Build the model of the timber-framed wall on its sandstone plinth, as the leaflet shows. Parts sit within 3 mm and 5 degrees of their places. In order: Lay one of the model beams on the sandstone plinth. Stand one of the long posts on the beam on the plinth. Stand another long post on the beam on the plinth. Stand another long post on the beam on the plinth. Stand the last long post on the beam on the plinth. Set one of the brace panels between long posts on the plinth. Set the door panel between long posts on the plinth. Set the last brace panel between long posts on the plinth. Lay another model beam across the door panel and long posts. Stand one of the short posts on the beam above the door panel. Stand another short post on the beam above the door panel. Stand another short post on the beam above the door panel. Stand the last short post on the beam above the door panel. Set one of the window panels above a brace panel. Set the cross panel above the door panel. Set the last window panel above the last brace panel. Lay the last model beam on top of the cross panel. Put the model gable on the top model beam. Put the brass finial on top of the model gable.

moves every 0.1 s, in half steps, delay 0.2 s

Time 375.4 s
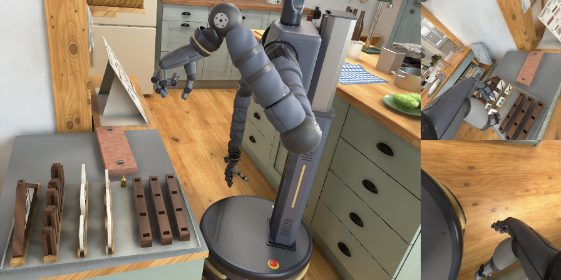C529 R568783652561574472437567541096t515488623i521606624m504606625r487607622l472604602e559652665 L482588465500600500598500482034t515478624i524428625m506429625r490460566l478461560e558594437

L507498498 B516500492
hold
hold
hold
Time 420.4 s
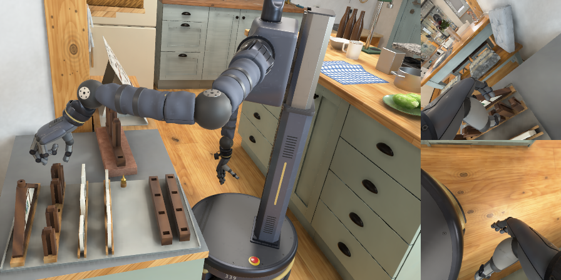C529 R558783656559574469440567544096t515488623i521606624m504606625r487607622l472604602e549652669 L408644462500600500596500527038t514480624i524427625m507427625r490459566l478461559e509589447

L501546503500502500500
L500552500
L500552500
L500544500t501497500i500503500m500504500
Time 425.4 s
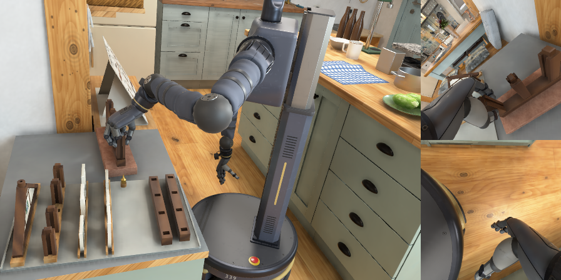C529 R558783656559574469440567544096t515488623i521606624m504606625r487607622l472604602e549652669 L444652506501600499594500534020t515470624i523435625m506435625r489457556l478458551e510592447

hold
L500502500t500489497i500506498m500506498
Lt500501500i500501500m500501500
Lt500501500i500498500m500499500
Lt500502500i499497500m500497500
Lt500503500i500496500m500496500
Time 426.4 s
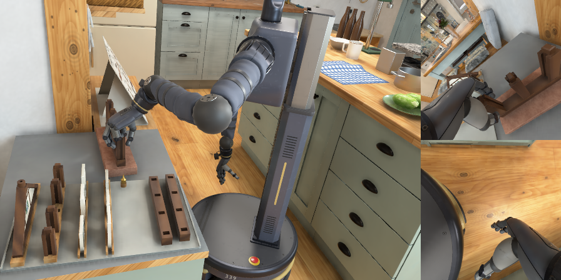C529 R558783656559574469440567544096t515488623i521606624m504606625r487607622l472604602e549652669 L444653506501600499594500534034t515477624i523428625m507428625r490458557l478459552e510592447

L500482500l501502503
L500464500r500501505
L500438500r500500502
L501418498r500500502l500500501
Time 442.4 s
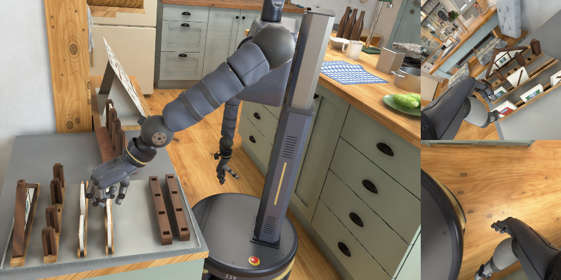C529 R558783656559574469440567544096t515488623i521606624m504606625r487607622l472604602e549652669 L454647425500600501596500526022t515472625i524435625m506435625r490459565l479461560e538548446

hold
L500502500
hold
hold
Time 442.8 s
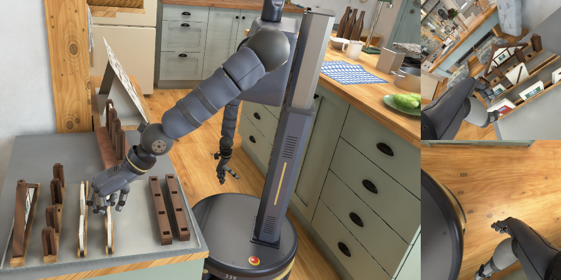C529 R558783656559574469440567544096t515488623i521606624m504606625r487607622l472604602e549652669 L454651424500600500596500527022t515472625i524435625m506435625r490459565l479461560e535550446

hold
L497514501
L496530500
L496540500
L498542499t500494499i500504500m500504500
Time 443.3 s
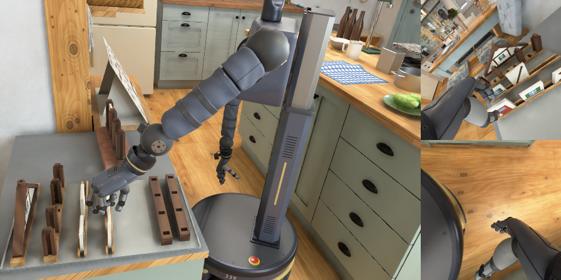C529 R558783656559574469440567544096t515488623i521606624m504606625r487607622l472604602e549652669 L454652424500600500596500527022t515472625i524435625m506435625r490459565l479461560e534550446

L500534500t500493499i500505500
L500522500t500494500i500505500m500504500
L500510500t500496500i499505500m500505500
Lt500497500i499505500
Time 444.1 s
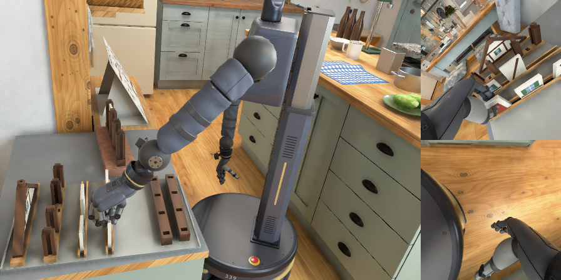C529 R558783656559574469440567544096t515488623i521606624m504606625r487607622l472604602e549652669 L453661424500600500596500527006t515464625i524444626m506443625r490459565l479461560e529555445

Lt501490497i499504498m500501498r500500499l500500498
Lt501485495i499505498m500503498r500500497l500500497
Lt501487496m500504498l501500497
Li499506498r500500497l501499497
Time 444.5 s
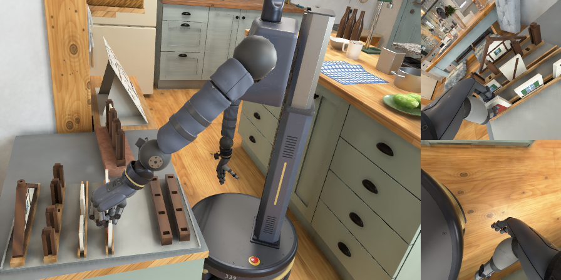C529 R558783656559574469440567544096t515488623i521606624m504606625r487607622l472604602e549652669 L453661424500600500596500527005t515464624i524445625m506444625r490459565l479461559e529555445

Lm499505498r500500497
Ll500500498e503502499
Lr500500497l500500498e510506497
L500486500e520504497
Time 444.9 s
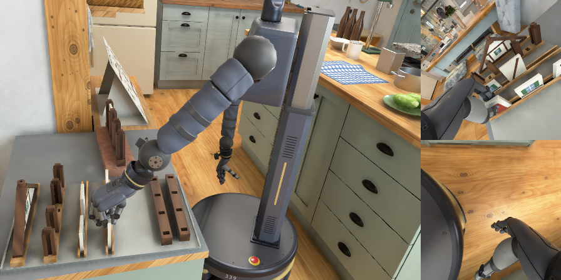C529 R558783656559574469440567544096t515488623i521606624m504606625r487607622l472604602e549652669 L453661424500600500596500527004t515463624i524445626m506444625r490459561l479460555e529555445

L500468500r500499497l500499498e528492500
L501440503e535474504
L498416510e539462510
L494406528500498500500r500499499l500499499e531446520
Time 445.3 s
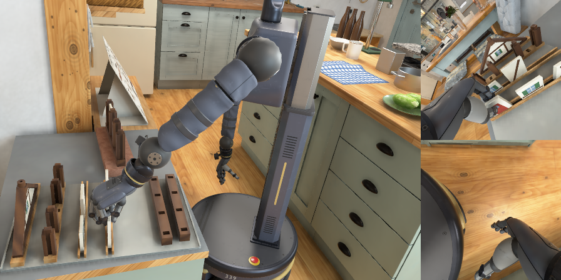C529 R558783656559574469440567544096t515488623i521606624m504606625r487607622l472604602e549652669 L453658424500600500596500527003t515463624i524445626m506444625r490459558l479460553e532555444

L490408550
L486424572500498500500
L482444589500498500500r499499499l500500499
L479464603501498498500e465438542
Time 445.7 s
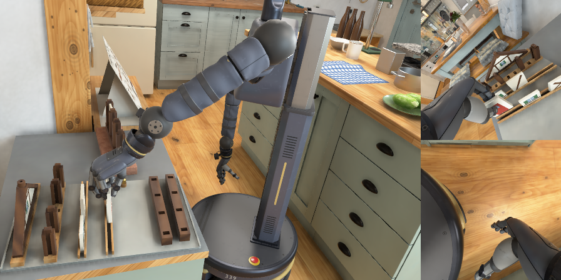C529 R559783656559574469440567544096t515488623i521606624m504606625r487607622l472604602e550652669 L452640430500600500596500528003t515463624i524445626m506444625r490458557l478458552e538544448

L478476609e488480515
L479480607502496501500e500508494
L478480605
L478480605502496501500
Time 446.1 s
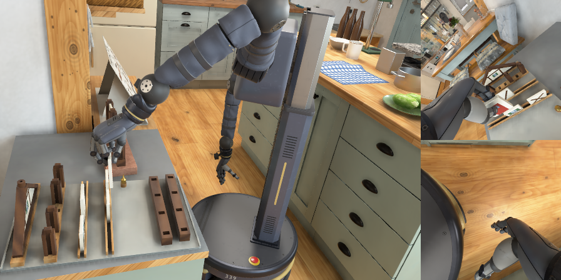C529 R558783656559574469440567544096t515488623i521606624m504606625r487607622l472604602e549652669 L448631450501600499596499529003t515463624i524445626m506444625r490457556l478458551e533532456

L477482609500496500500
L478482609500496500500
L479482607e446524497
L478480605503498499500e434518505
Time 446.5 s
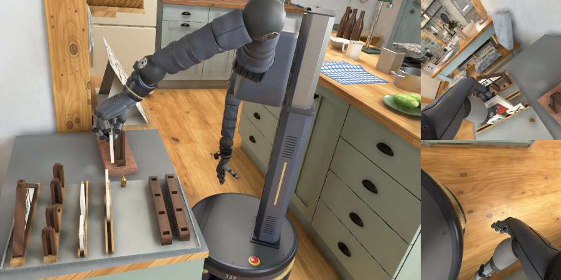C529 R558783656559574469440567544096t515488623i521606624m504606625r487607622l472604602e549652669 L444626473500600500595500532003t515463624i524445626m506444625r490457556l478458551e530536453

L477480607501496498500e423506518
L477478607500496500500e419484540
L477478609i498507497m500505497e419462564
L478478609502498501500e422452578
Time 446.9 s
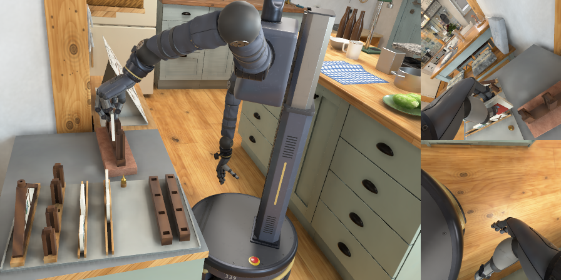C529 R558783656559574469440567544096t515488623i521606624m504606625r487607622l472604602e549652669 L439622496501600500594499534003t515463624i524445626m506444625r490457556l478458551e516540455

L478480609e427460582
L479484601502498501500e432486567
L482490589502498501500e439508550
L487504563e449522528
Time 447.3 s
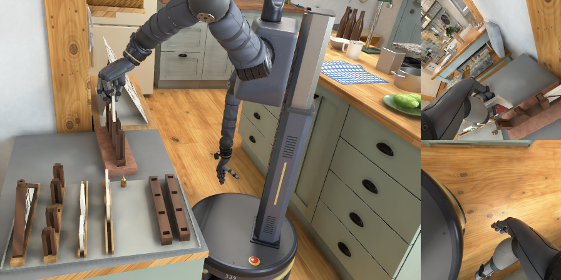C529 R558783656559574469440567544096t515488623i521606624m504606625r487607622l472604602e549652669 L434618519501600499593499536003t515463624i524445625m506444625r490457556l478458551e499531470

L493520536e460532511
L496524516e474528501
L499520504
L500512500
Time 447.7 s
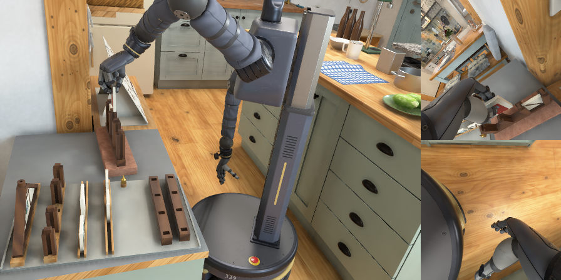C529 R558783656559574469440567544096t515488623i521606624m504606625r487607622l472604602e549652669 L432619533501600499593500537003t515463624i524445625m506444625r490457556l478458551e488534478

hold
hold
hold
hold
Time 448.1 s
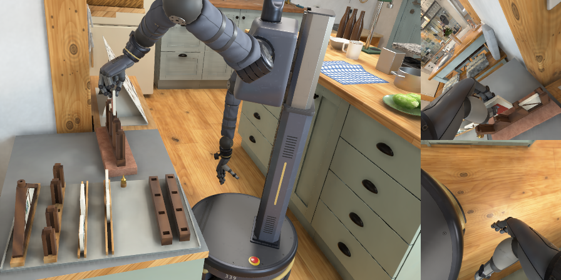C529 R558783656559574469440567544096t515488623i521606624m504606625r487607622l472604602e549652669 L431622534501600500593499537003t515463624i524445625m506444625r490457556l478458551e486537478

L502500501500498500500
L504502500499494502500
L506506500499492502500
L504508501499494502500t503489496i499506498
L501510503
L500510500
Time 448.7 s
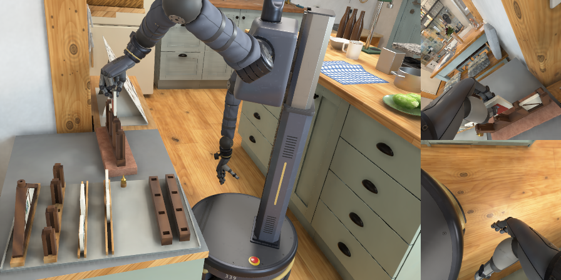C529 R558783656559574469440567544096t515488623i521606624m504606625r487607622l472604602e549652669 L432623534500600500592500540003t515463624i524445625m506444625r490457556l478458551e486536479

L500510500
L500510500
L500510500
L500510500
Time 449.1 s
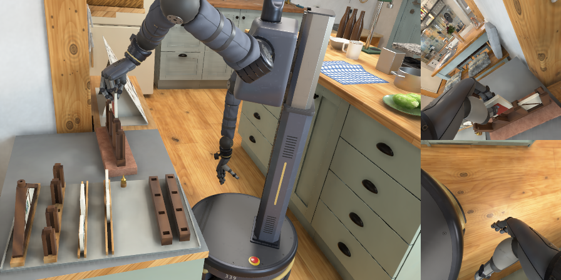C529 R558783656559574469440567544096t515488623i521606624m504606625r487607622l472604602e549652669 L432625534499600500591501541003t516463624i524445625m506444625r490457556l478458551e484537480

L500510500
L500510500
L501508498
L501506498
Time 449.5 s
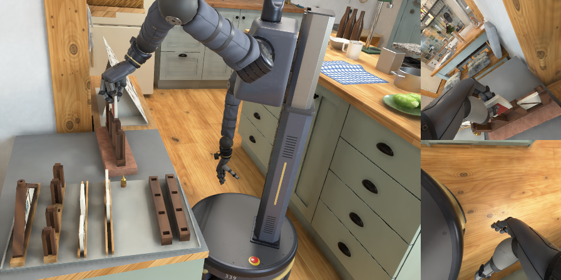C529 R558783656559574469440567544096t515488623i521606624m504606625r487607622l472604602e549652669 L432627534499600500591501541003t516463624i524445625m506444625r490457556l478458551e483538480

hold
hold
L501514503
L499532502
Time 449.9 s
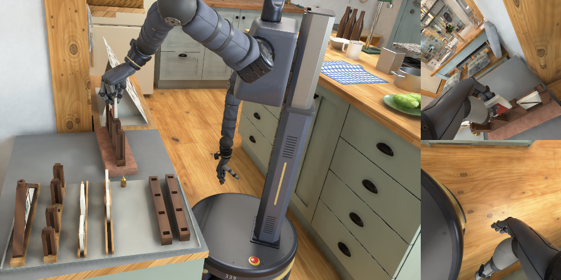C529 R558783656559574469440567544096t515488623i521606624m504606625r487607622l472604602e549652669 L432628534499600500591501541003t516463624i524445625m506444625r490457556l478458551e483538480

L500542500
L500546500
L500548500t501489497i498507498
L500548500
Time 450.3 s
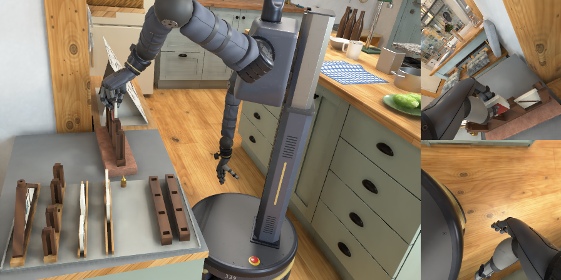C529 R558783656559574469440567544096t515488623i521606624m504606625r487607622l472604602e549652669 L432634534499600500591501541003t516463624i524445625m506444625r490457556l478458551e480541482

L500546500
L500542500
L500534500
L500524500
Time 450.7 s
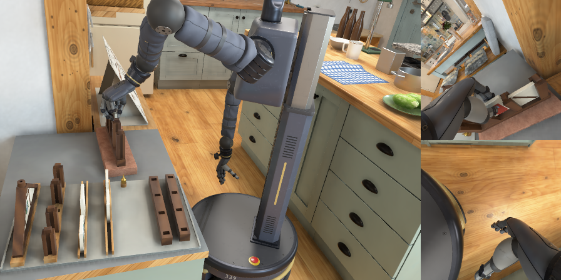C529 R558783656559574469440567544096t515488623i521606624m504606625r487607622l472604602e549652669 L432644534499600500591501541003t515463624i524445626m506444625r490457556l478458551e475546485

L502512501
L502504501
hold
hold
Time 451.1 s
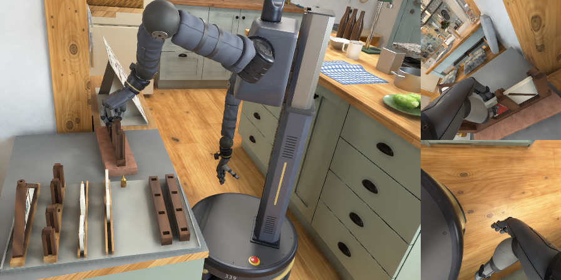C529 R558783656559574469440567544096t515488623i521606624m504606625r487607622l472604602e549652669 L432649534499600500591501541003t515463624i524445626m506444625r490457556l478458551e473549486

L500500500t501494498i499503499m500502499
Lt501500500i500501500m500500501
Lt500502500i500498500m500499500
Lt500503500i500497500m500497500
Lt500503500i500496500m500496500
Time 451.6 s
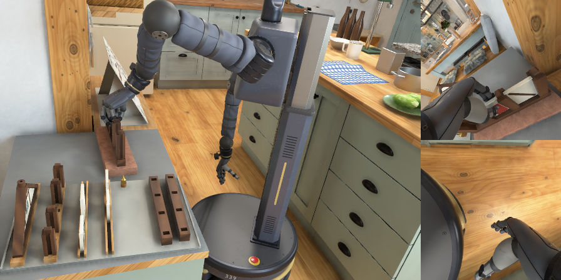C529 R558783656559574469440567544096t515488623i521606624m504606625r487607622l472604602e549652669 L432649534499600500591501541005t515464624i524445626m506443625r490457556l478458551e473549486

Lt500507500i500491500m500492500r500501502l500501501
Lt500505500m500494500r501503503l501502505
Lr500502506l501501504
Lr500501504l501502504
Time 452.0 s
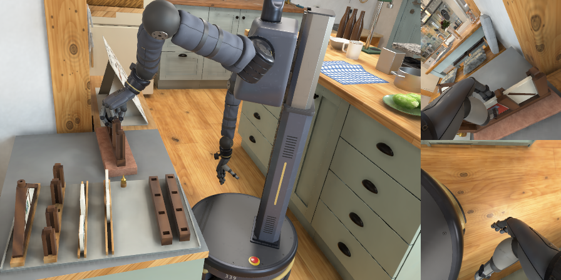C529 R558783656559574469440567544096t515488623i521606624m504606625r487607622l472604602e549652669 L432650534499600500591501541014t515468625i524439626m506439625r490458556l478459551e473549486

L500488500l501501504
L500472500r500500502l500500504
L500450500r500500502
L500432500r500500502
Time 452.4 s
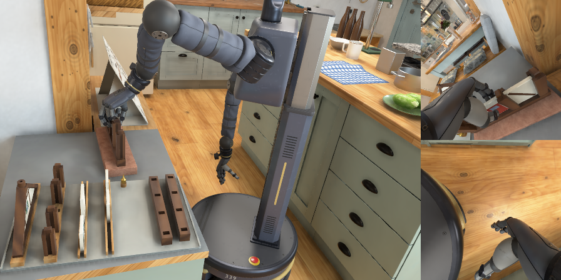C529 R558783656559574469440567544096t515488623i521606624m504606625r487607622l472604602e549652669 L432649534499600500591501541022t515471624i524434626m506435625r490460562l479461557e474549486

L501422498r500500502
L503422499r500500502
L502434501r500500502
L500452500e521488484
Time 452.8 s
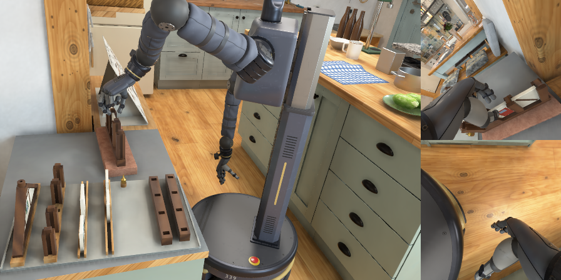C529 R558783656559574469440567544096t515488623i521606624m504606625r487607622l472604602e549652669 L432633534499600500591501541022t515472624i524434626m506435625r490460565l478461559e481539481

L498472499e510504485
L498488499
hold
hold
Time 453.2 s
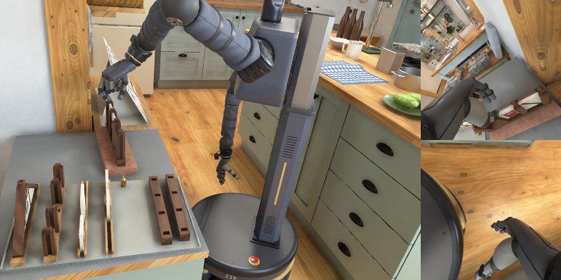C529 R558783656559574469440567544096t515488623i521606624m504606625r487607622l472604602e549652669 L432625534499600500591501541022t515472624i524434626m506435625r490460566l478461559e484538479

L500500500
L496496494
L487488484499498504500
L477474470500498506500
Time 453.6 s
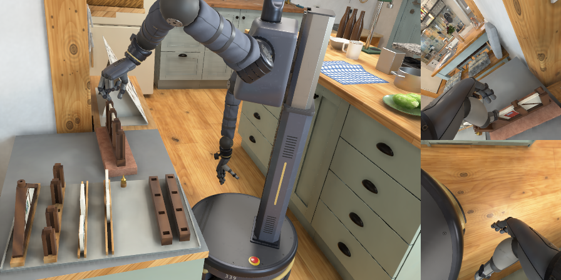C529 R558783656559574469440567544096t515488623i521606624m504606625r487607622l472604602e549652669 L432624534499600500591501541022t515472624i524434626m506435625r490460566l478461559e485538478

L468460454498498510500
L459446438497496514500e536510454
L453438419494494515500e542518445
L453430402494494515500e551526438
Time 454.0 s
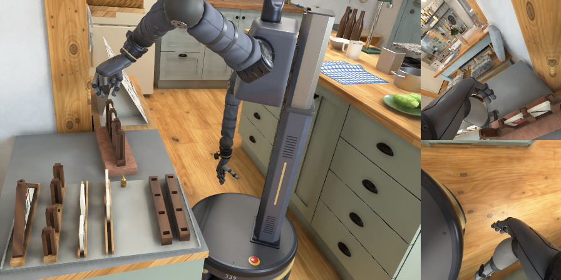C529 R558783656559574469440567544096t515488623i521606624m504606625r487607622l472604602e549652669 L427619528495600499591505542022t515472624i524434626m506435625r490460566l478461559e488538474

L457428386494492515500e558532436
L465430372494490515500e560544435
L475436361493490512500e562558436
L484448353494488511500e561572439
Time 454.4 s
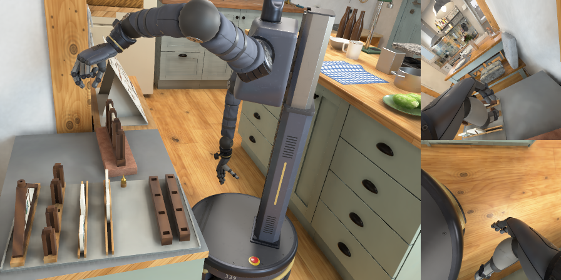C529 R558783656559574469440567544096t515488623i521606624m504606625r487607622l472604602e549652669 L417605507484599495587516546022t515472624i524434626m506435625r490460566l478461559e499544461

L496466351495488507500
L503486356497490503500
L509508367497494497500
L510530382500498494500
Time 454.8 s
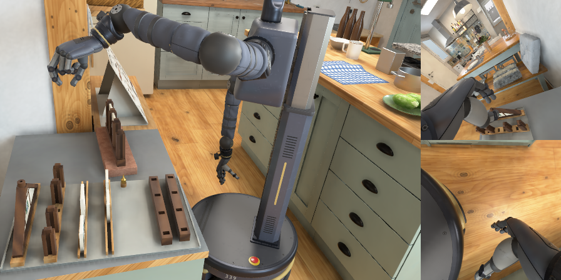C529 R559783656559574469440567544096t515488623i521606624m504606625r487607622l472604602e549652669 L413593477478597490582524552022t515472624i524434626m506435625r490460566l478461559e512559448

L508550403501500492500e511612493
L505564425502504488500e498612506
L499572452503510486500e485608518
L489578477505514487500e475598527
